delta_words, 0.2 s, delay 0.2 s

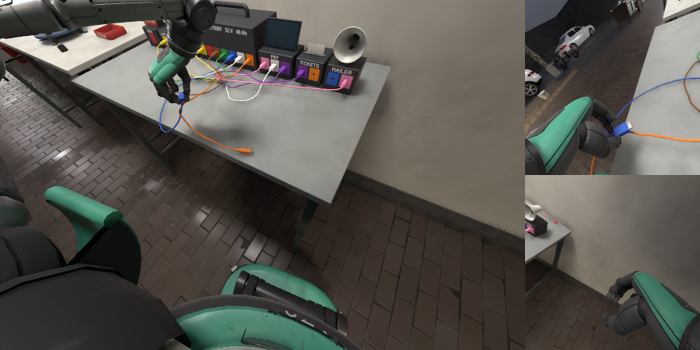R 469 24 68, -1 100 1, 59 0 81, 24, tips 15 27 124, 24 66 125, 6 66 125, -10 40 66, -21 39 59. L -251 275 444, -9 99 10, 98 7 20, 9, tips 14 -32 124, 23 -59 125, 6 -54 124, -10 -43 56, -22 -42 51. Base. Head 21 46. Camera 383, -7 84 54, 100 8 0

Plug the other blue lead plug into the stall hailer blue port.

R right 0 open 1t500500500i500500500m500501500r500500500l500500500 L right 0 tipaway 0 close 9t503474490i498513495m500511495r500500501l501501501 B500500480 E500500
